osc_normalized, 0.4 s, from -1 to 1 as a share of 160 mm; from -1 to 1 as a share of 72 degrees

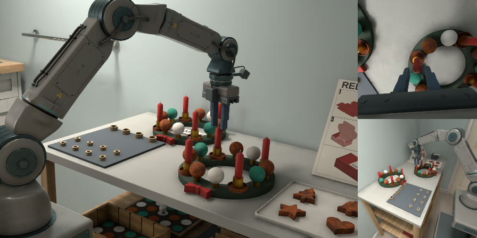R 622 -193 127, 1 -1 -100, -31 -95 1, 32. Base. Camera -449 -787 491, 79 55 -28, 58 -82 3

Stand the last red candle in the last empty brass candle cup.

[-0.192, -0.067, 0.489, 0.000, 0.000, 0.000, 0.42, 0.000, 0.000, 0.000]
